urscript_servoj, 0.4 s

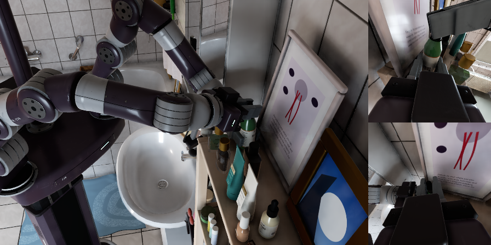R joints -16 26 21 46 65 55 -77, 596 140 1579, 33 87 -38, 94 -35 1, 18. L joints 9 26 -12 125 -50 -55 29, 599 135 1497, 87 -49 -9, -49 -87 -1, 35. Torso joints 990. Camera 815 -446 2066, -42 62 -66, 83 56 0
servoj([-0.2844, 0.4478, 0.3642, 0.7999, 1.1266, 0.9627, -1.3504]) # right
rq_move(207) # right
servoj([0.1591, 0.4603, -0.2073, 2.1731, -0.8649, -0.9522, 0.5109]) # left
rq_move(161) # left
set_torso([0.990])

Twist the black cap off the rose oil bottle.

servoj([-0.2867, 0.4477, 0.3616, 0.8020, 1.1222, 0.9614, -1.3471]) # right
rq_move(230) # right
servoj([0.1627, 0.4621, -0.2051, 2.1755, -0.8620, -0.9610, 0.5161]) # left
rq_move(201) # left
